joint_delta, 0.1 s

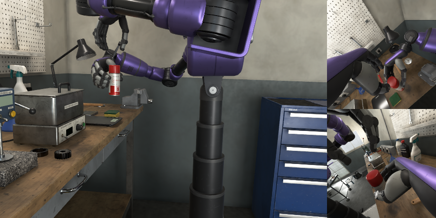R joints 39 52 -27 100 124 -83 5, 563 -286 1109, -66 56 -51, 65 76 0, 59, tips 25 39 217, 37 123 220, 7 124 219, -22 118 213, -48 121 191. L joints 102 -14 -69 90 61 -108 85, 562 -281 1291, 0 -1 -100, -99 17 0, 77, tips 26 -30 217, 37 -134 219, 7 -133 219, -22 -134 213, -48 -138 191. Torso joints 507. Camera 124 1259 1193, 9 -98 -16, -100 -9 3

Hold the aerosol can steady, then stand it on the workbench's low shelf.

R503496501497503494502485t504532493i499480496m500489497r500500500l500500500 L502499500500500499500499t500501500m500500500l500500500
